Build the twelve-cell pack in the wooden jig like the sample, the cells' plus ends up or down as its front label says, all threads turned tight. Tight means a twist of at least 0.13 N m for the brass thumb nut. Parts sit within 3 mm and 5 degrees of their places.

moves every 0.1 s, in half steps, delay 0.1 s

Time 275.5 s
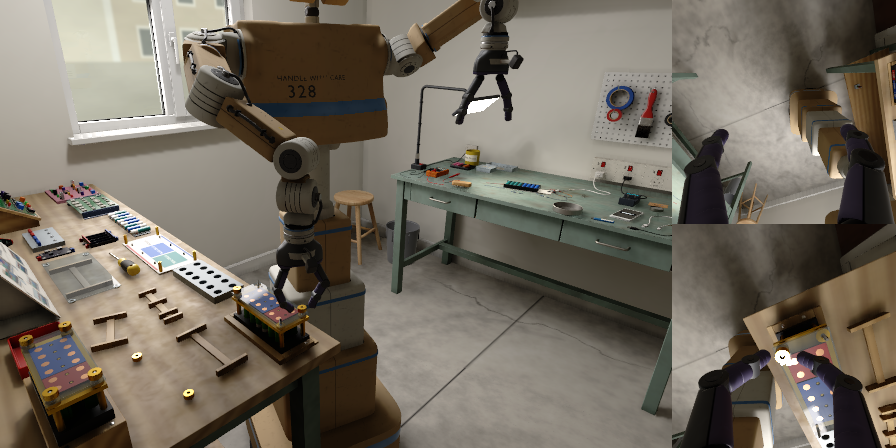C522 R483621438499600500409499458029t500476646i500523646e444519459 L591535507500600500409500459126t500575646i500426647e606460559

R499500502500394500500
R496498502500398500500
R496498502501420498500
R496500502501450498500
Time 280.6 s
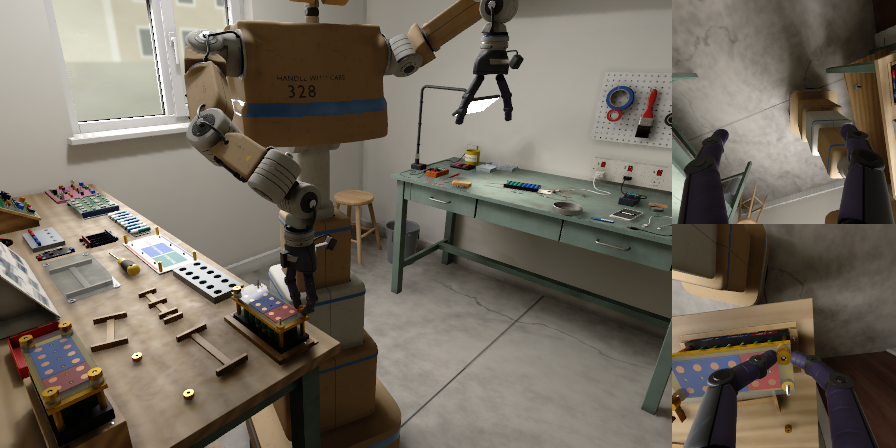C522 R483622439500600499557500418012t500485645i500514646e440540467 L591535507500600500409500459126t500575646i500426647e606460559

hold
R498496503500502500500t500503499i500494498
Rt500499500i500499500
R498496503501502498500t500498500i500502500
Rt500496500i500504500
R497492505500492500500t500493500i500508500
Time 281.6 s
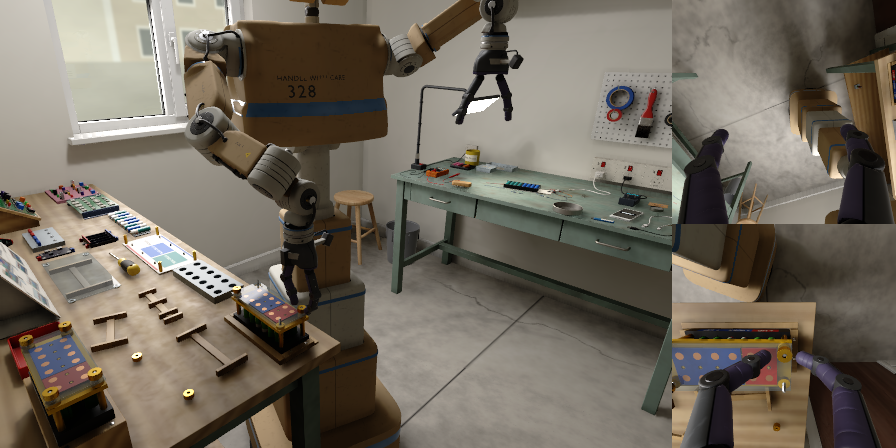C522 R483621439500600500566500425028t500477645i500522647e440539466 L591535508500600500409500459126t500575646i500426647e606460559

R496496502500392500500
R498496503500392500500
R498496503500392500500
R496498502500392500500
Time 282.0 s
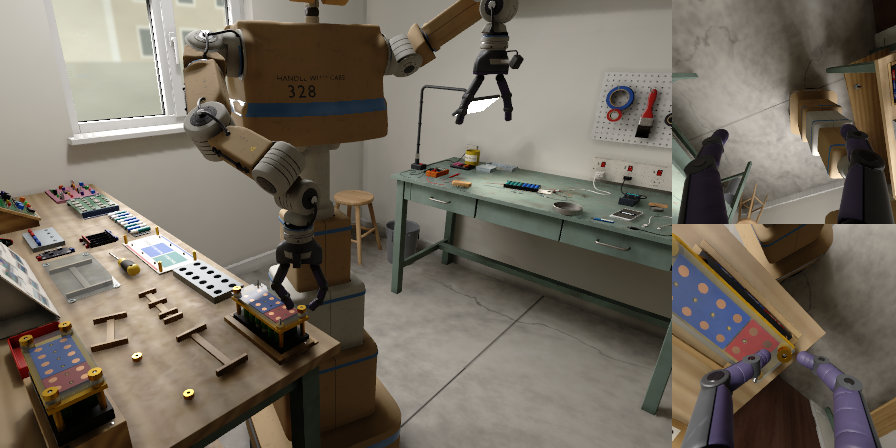C522 R483621439500600500600500503029t500477646i500523647e440536465 L591535507500600500409500459126t500575646i500426647e606460559

R497496501500392500500
R498496503500390500500
R498496503500392500500
R496498502500394500500
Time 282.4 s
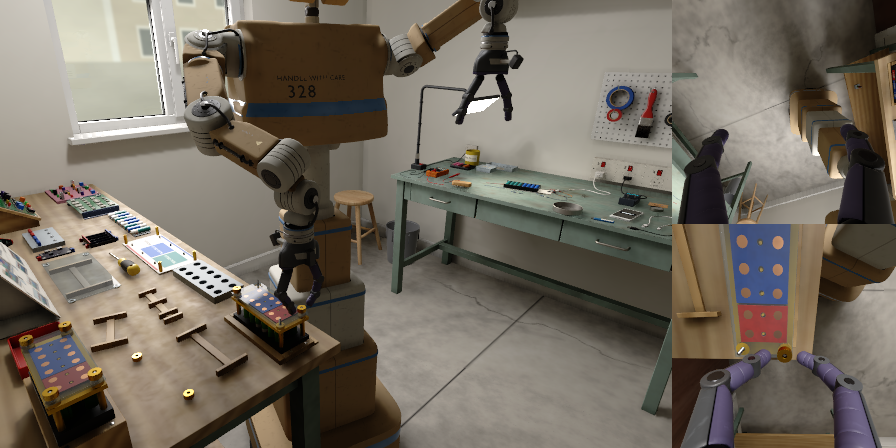C522 R483621439500600500566500575029t500477646i500523647e440533463 L591535507500600500409500459126t500575646i500426647e606460559

R497496501500390500500e510476492
R498496503500390500500
R498496503500392500500
R498496503500394500500
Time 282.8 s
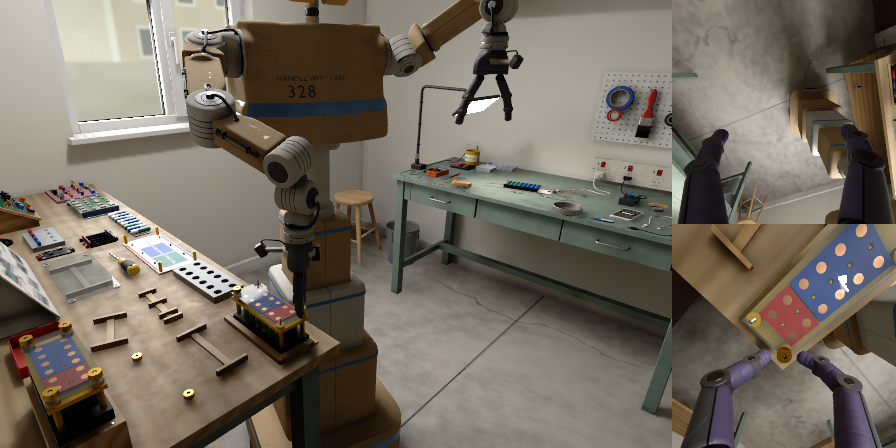C522 R483621439500600500491500600029t500477646i500523647e441529461 L591535507500600500409500459126t500575646i500426647e606460559

R497496501500394500500
R496498502500392500500
R498496503498390499500
R498496503500392500500
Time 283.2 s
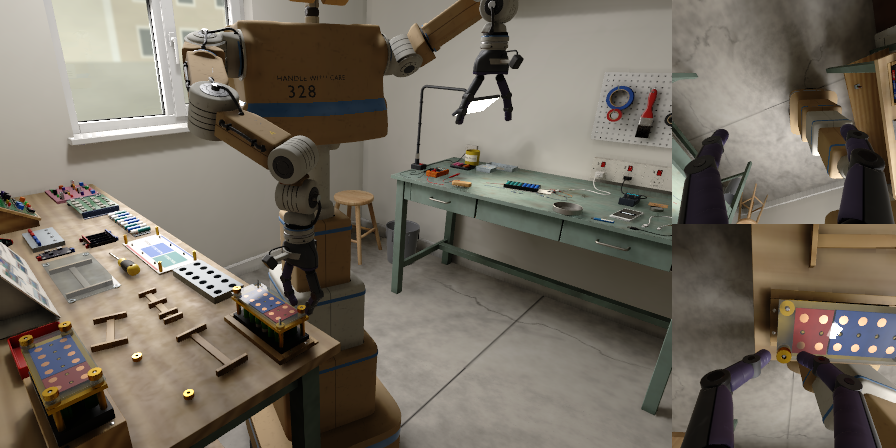C522 R483621439499600500423500563029t500477646i500523647e442525460 L591535507500600500409500459126t500575646i500426647e606460559

R496498502500394500500
R497496501500392500500
R496496502500392500500
R499498502500394500500
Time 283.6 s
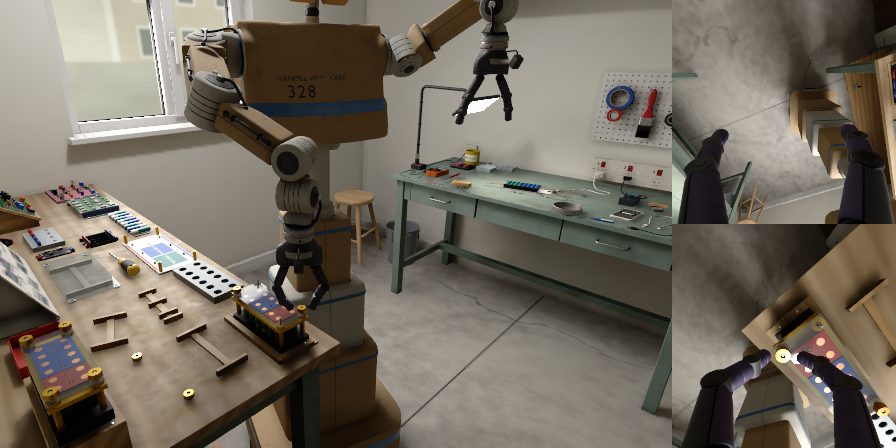C522 R483621439500600500400500497029t500477646i500523647e443521459 L591535507500600500409500459126t500575646i500426647e606460559

R499500502500394500500
R496500502500390500500
R496498502500396500500
R496498502500424500500
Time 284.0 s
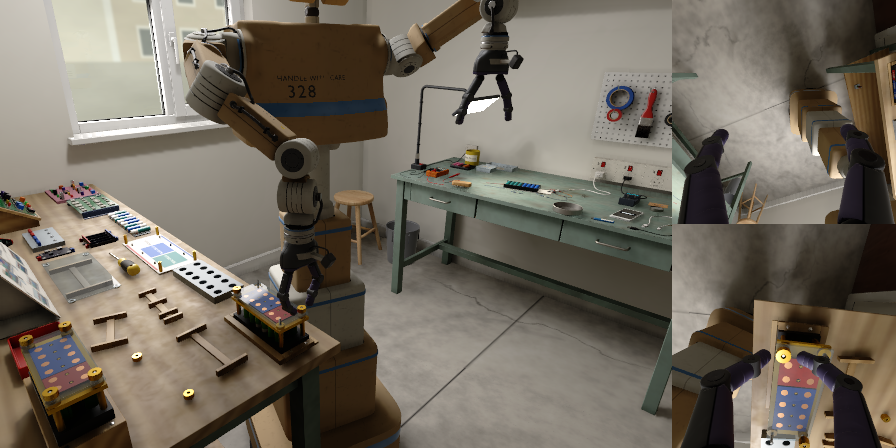C522 R483621439500600500441499419029t500477646i500523647e445517459 L591535507500600500409500459126t500575646i500426647e606460559

R499500502500452500500
R499498502500476500500
R497496501501492498500
hold
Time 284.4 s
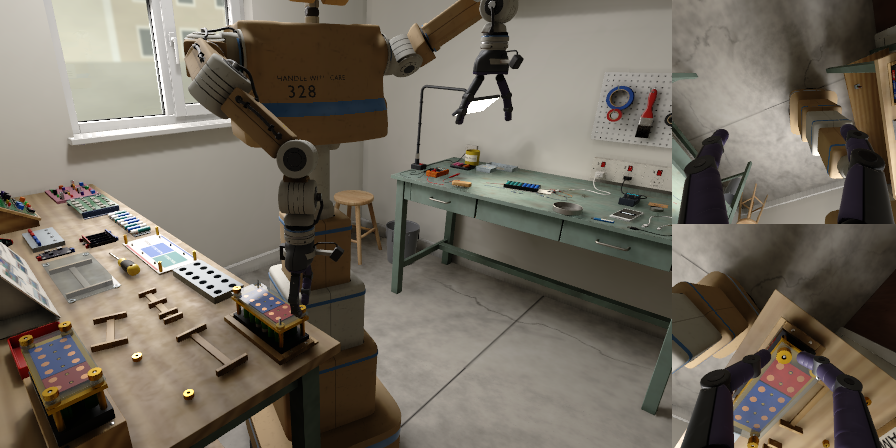C522 R483622439500600500479499402029t500477646i500523647e447514459 L591535507500600500409500459126t500575646i500426647e606460559

R496498502
hold
hold
R496500502t500506500i500495500
R496502502500498500500
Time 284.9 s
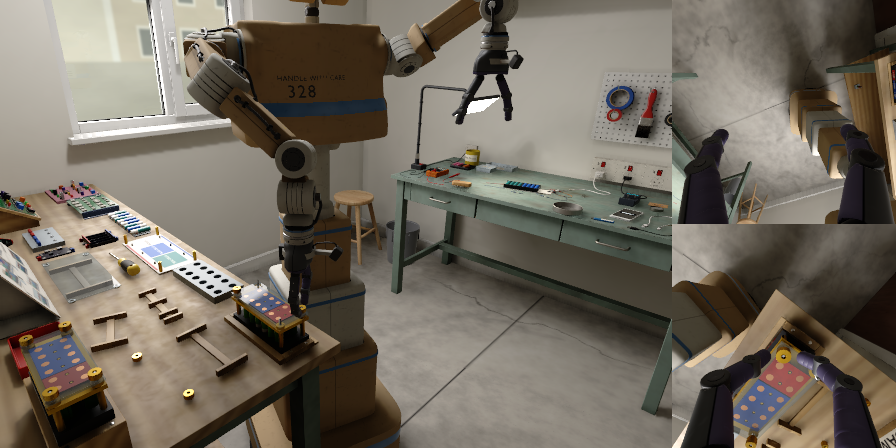C522 R483622439500600500479500402029t500477646i500523647e446514459 L591535507500600500409500459126t500575646i500426647e606460559

R496500502500496500500t500506500i500495500
R498498503500496500500t500504500i500495500
R498496503500496500500t500503499i500497499
Rt500507498i500491497
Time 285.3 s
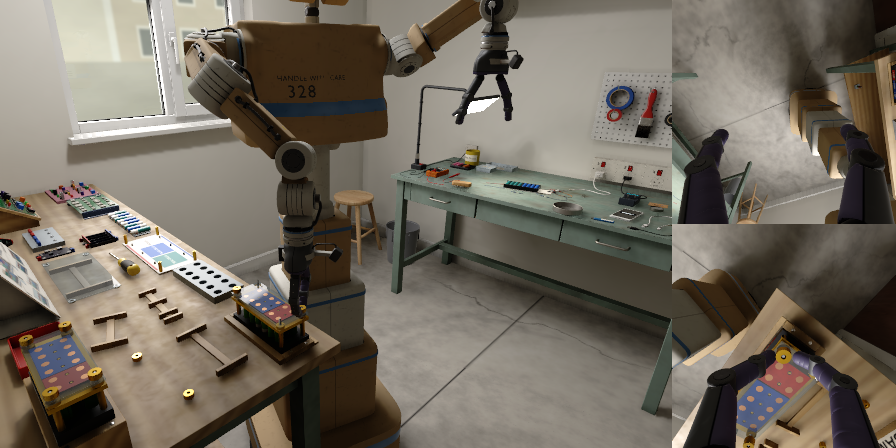C522 R483622439500600500481500402017t500483646i500517647e447514459 L591535507500600500409500459126t500575646i500426647e606460559

Rt500503499i500497499
R497498501498510499500t500507498i500490497
R497496501498548499500t500511495i500484493
R496496502500588500500t500513494i500482492
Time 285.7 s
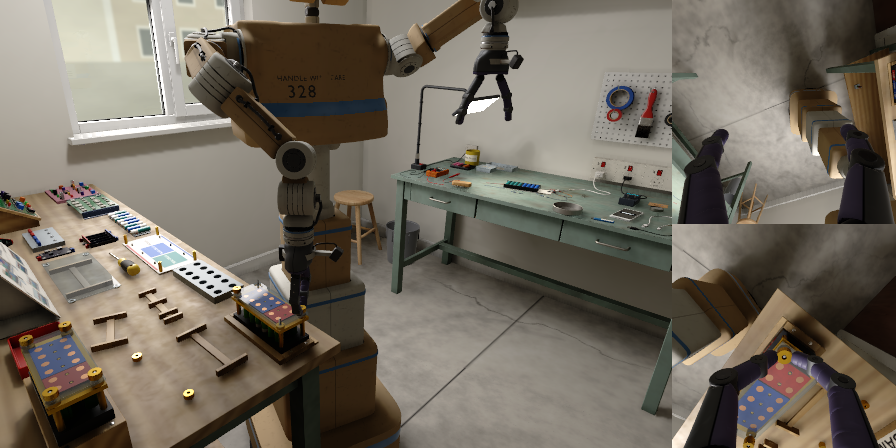C522 R483622439500600500480500402013t500485646i500515646e447514459 L591535507500600500409500459126t500575646i500426647e606460559

R497498501500606500500t500513495i500483493
R497496501500608500500t500512495i500484494
R497496501500610500500
R497498501500610500500
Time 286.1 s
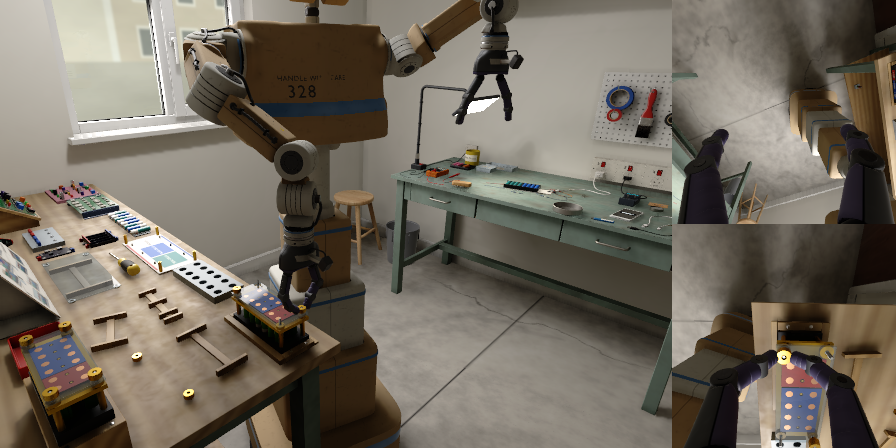C522 R483622439500600500420500440011t500486646i500514646e444518459 L591535508500600500409500459126t500575646i500426647e606460559

R496496502500610500500t500511496i500486495
R496496502498612499500t500510496i500488495
R494498501500608500500t500509497i500489496
R494498501500610500500t500508497i500491497
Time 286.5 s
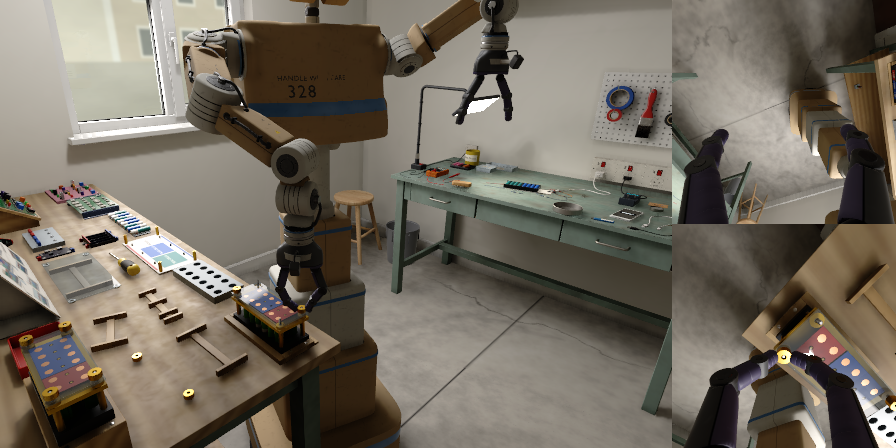C522 R483622439500600500402500518011t500486646i500514646e442523460 L591535507500600500409500459126t500575646i500426647e606460559

R496498502500612500500t500507497i500493497
R494498501500608500500t500506498i500495498
R494498501500608500500t500505498i500496498
R494498501500612500500i500495498
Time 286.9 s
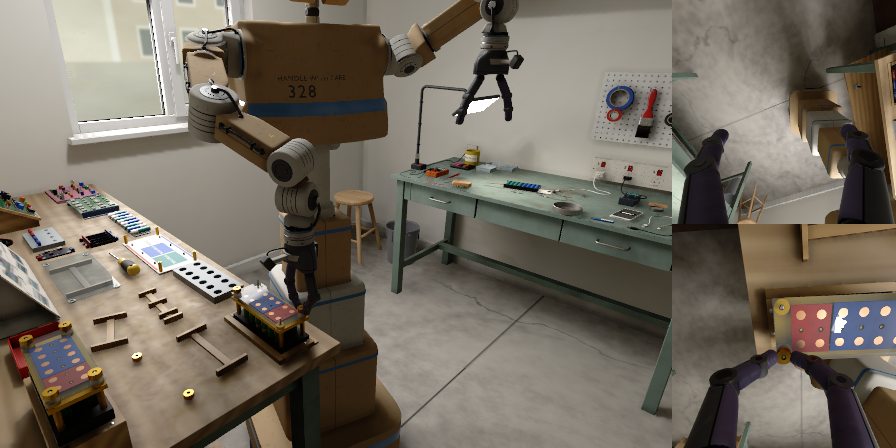C522 R483622439500600500446500584012t500485646i500514646e441527461 L591535508500600500409500459126t500575646i500426647e606460559

R495498504500610500500t500506498i500493498
R495498504500610500500t500508497i500489496
R495498504500608500500t500510496i500487495
R495498504500608500500t500509496
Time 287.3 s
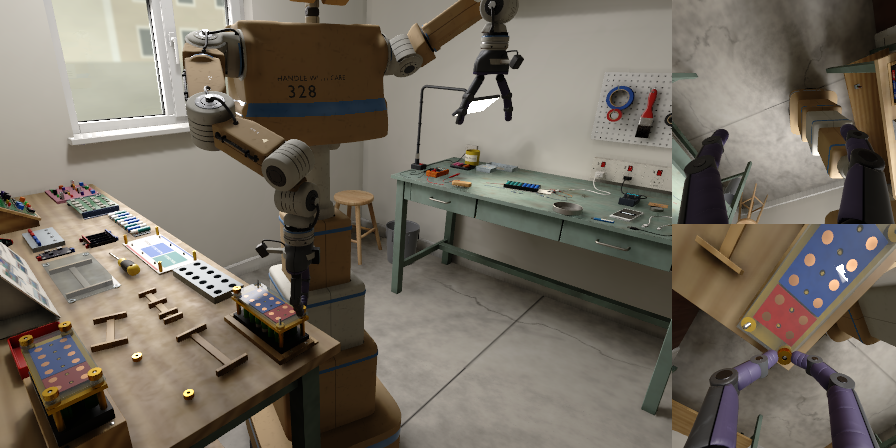C522 R483622439500600500526500597012t500486646i500515646e440531462 L591535507500600500409500459126t500575646i500426647e606460559

R497498505500610500500t500508497i500488496
R497496505500608500500t500507497i500489496
R497496505500612500500
R498498503500610500500
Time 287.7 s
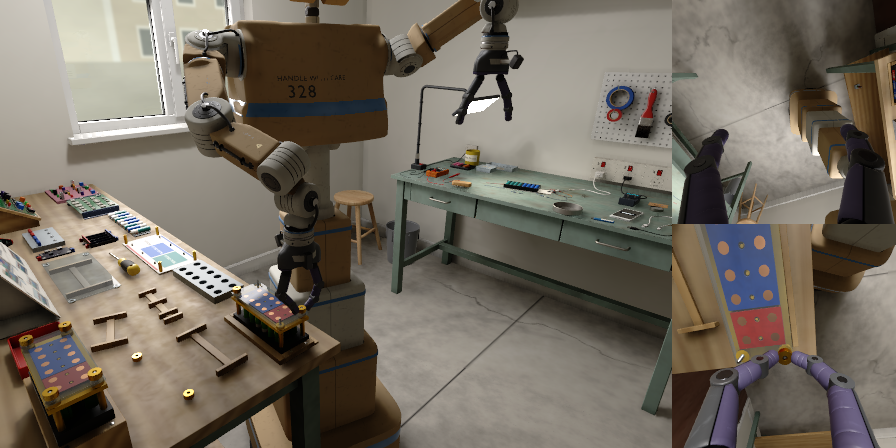C522 R483622439500600500588500547012t500486646i500515646e440534464 L591535507500600500409500459126t500575646i500426647e606460559

R498498503500610500500t500506498i500489496
R498496503500604500500
R498496503498580499500
R498498503498552499500i500490496
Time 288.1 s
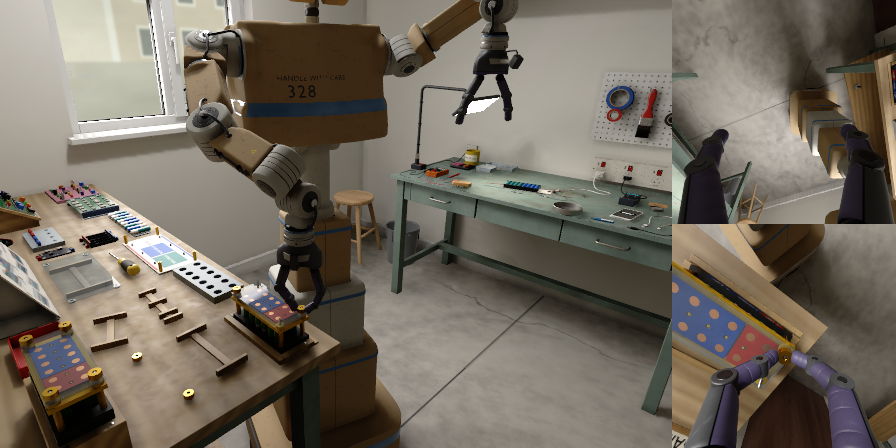C522 R483622439499600500598501478012t500486646i500515646e441537466 L591535508500600500409500459126t500575646i500426647e606460559

R496498502500524500500
R498496503501508498500t500506498i500491497
hold
hold
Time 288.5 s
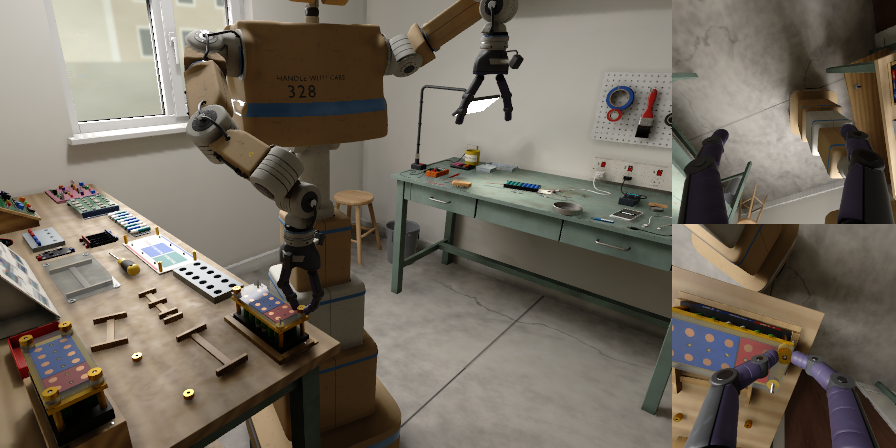C522 R483622439500600500585500447012t500486646i500515646e440538466 L591535508500600500409500459126t500575646i500426647e606460559

R496498502500502500500t500508497i500488496
R496498502500506500500t500515493i500478490
R496496502500516500500t500522488i500467482
R496496502500526500500i500468482
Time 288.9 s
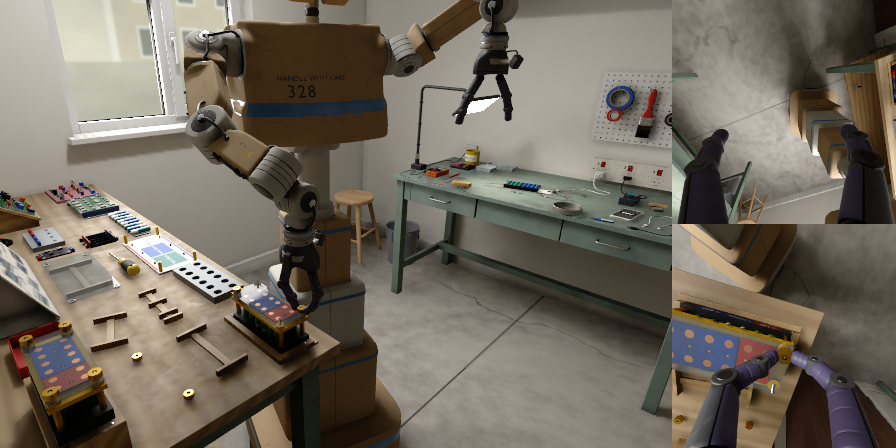C522 R483622439500600500584500446011t500487646i500515646e440538466 L591535507500600500409500459126t500575646i500426647e606460559

R498496503500534500500t500521489
R498496503498536499500i500468482
R498496503498538499500t500522489i500467481
R496496502500534500500
